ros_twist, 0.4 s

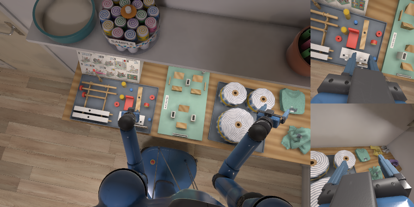R 520 -438 332, 67 -60 -42, -28 -74 61, 94. L 403 308 193, 40 3 -91, 6 -100 -1, 37. Base. Camera 227 146 1312, 22 4 -98, 17 -98 0

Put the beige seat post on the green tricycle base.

right_twist: {linear: {x: 0.000, y: 0.000, z: 0.000}, angular: {x: 0.00, y: 0.00, z: 0.00}}
right_gripper: {position: 0.094}
left_twist: {linear: {x: 0.000, y: 0.000, z: 0.000}, angular: {x: 0.00, y: 0.00, z: 0.00}}
left_gripper: {position: 0.037}
cmd_vel: {linear: {x: 0.023, y: -0.010}, angular: {z: -0.013}}
